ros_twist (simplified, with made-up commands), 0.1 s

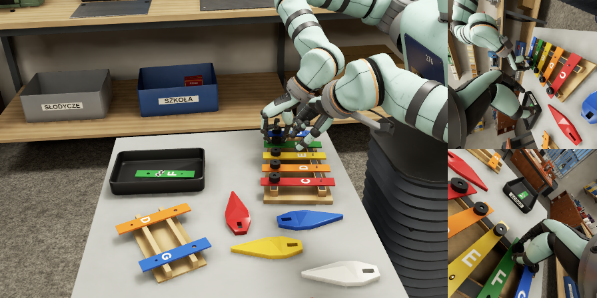R 485 24 846, 0 0 -100, 99 -13 0, 11, tips 10 21 105, 13 54 105, 5 37 55. L 481 210 952, 57 -3 -82, 4 100 0, 23, tips 12 -15 104, 13 -64 105, 6 -37 62. Camera 669 954 1395, -6 -85 -52, -100 9 -4

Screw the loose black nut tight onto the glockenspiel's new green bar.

right_twist: {linear: {x: 0.000, y: -0.001, z: 0.000}, angular: {x: 0.00, y: 0.00, z: 0.00}}
right_gripper: {position: 0.015}
right_thumb: {thumb_x: 0.001, thumb_y: -0.020, thumb_z: 0.001}
right_index: {index_x: 0.001, index_y: 0.019, index_z: 0.001}
right_middle: {middle_x: 0.000, middle_y: 0.000, middle_z: 0.000}
left_twist: {linear: {x: 0.000, y: -0.001, z: 0.000}, angular: {x: 0.00, y: 0.00, z: 0.00}}
left_gripper: {position: 0.023}
left_thumb: {thumb_x: 0.000, thumb_y: 0.000, thumb_z: 0.000}
left_index: {index_x: 0.000, index_y: 0.000, index_z: 0.000}
left_middle: {middle_x: 0.000, middle_y: 0.000, middle_z: 0.000}
